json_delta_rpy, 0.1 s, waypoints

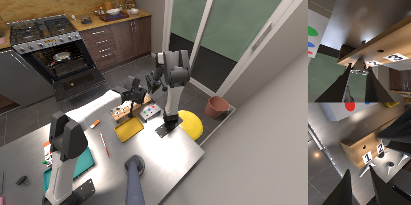R 307 -332 89, 18 55 -82, 10 82 57, 34. L 297 -240 69, 28 -62 -74, 92 40 1, 28. Camera -102 -45 637, 47 -37 -80, -61 -79 0

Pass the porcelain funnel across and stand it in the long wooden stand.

{"right": {"position": {"x": 0.0, "y": 0.3, "z": 0.2}, "rotation": {"roll": 0.1, "pitch": 0.3, "yaw": -0.4}, "grip": 0.44}, "left": {"position": {"x": 0.0, "y": -0.1, "z": 0.0}, "rotation": {"roll": 0.9, "pitch": 0.7, "yaw": -0.5}, "grip": 0.33}}
